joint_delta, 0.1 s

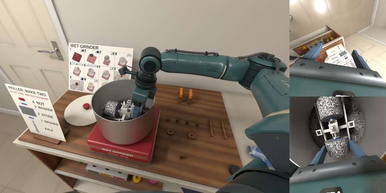R joints 77 53 -79 112 81 -82 9, 451 -187 1043, 13 16 -98, 76 -65 0, 73. L joints 128 78 -103 126 87 -92 -25, 408 342 1216, 43 11 -90, 85 30 44, 96. Torso joints 496. Base. Camera 105 -39 1432, 67 -34 -66, -46 -89 0

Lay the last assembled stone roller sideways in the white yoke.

R501503478499493521500490 L502499502499503497499500 T498 B500500500
